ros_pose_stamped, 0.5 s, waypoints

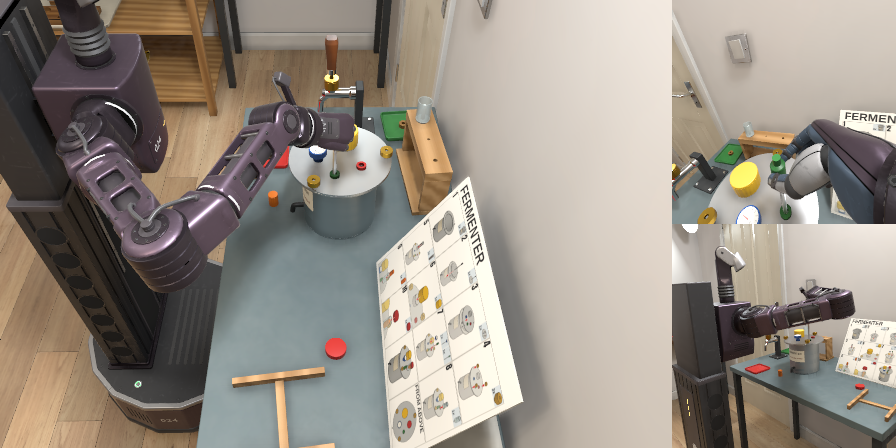R 471 -56 1054, 0 71 -71, 100 -1 -1, 7, tips 13 25 104, 13 52 105, 5 38 53, -9 36 47, -18 35 43. Base. Camera 453 -858 1722, 2 65 -76, 100 -2 1
pose: {position: {x: 0.4709, y: -0.0556, z: 1.0538}, orientation: {x: -0.657, y: -0.650, z: -0.268, w: 0.273}}
gripper: {position: 0.0067}
thumb: {thumb_x: 0.0130, thumb_y: 0.0254, thumb_z: 0.1043}
index: {index_x: 0.0130, index_y: 0.0517, index_z: 0.1053}
middle: {middle_x: 0.0053, middle_y: 0.0376, middle_z: 0.0529}
ring: {ring_x: -0.0087, ring_y: 0.0357, ring_z: 0.0467}
little: {little_x: -0.0183, little_y: 0.0348, little_z: 0.0426}
base: {forward: 0.0000, left: 0.0000, turn_left: 0.000}

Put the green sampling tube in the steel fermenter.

pose: {position: {x: 0.4707, y: -0.0557, z: 1.0022}, orientation: {x: -0.657, y: -0.650, z: -0.268, w: 0.273}}
gripper: {position: 0.0000}
thumb: {thumb_x: 0.0147, thumb_y: 0.0383, thumb_z: 0.1004}
index: {index_x: 0.0148, index_y: 0.0404, index_z: 0.1015}
middle: {middle_x: 0.0053, middle_y: 0.0377, middle_z: 0.0529}
ring: {ring_x: -0.0088, ring_y: 0.0361, ring_z: 0.0462}
little: {little_x: -0.0179, little_y: 0.0348, little_z: 0.0426}
base: {forward: 0.0000, left: 0.0001, turn_left: 0.001}
